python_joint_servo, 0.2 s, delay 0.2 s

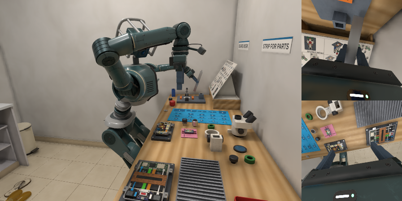R joints -2 125 28 106 -48 100 -150, 337 -343 332, 0 0 -100, 0 -100 0, 110. L joints 94 107 -87 108 -95 56 3, 418 561 171, 67 8 -74, -3 100 7, 30. Torso joints 264. Base. Camera 393 -1082 484, -24 93 -29, 97 24 -5
right.servo_j([-0.038, 2.190, 0.489, 1.855, -0.844, 1.744, -2.621])
right.gripper.move(0.110)
left.servo_j([1.649, 1.860, -1.513, 1.882, -1.662, 0.969, 0.054])
left.gripper.move(0.030)
torso.move(0.264)
base.move(0.000, 0.000, 0.000)

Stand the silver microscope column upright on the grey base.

right.servo_j([-0.037, 2.189, 0.489, 1.855, -0.844, 1.744, -2.621])
left.servo_j([1.688, 1.896, -1.656, 2.017, -1.858, 0.639, 0.302])
left.gripper.move(0.000)
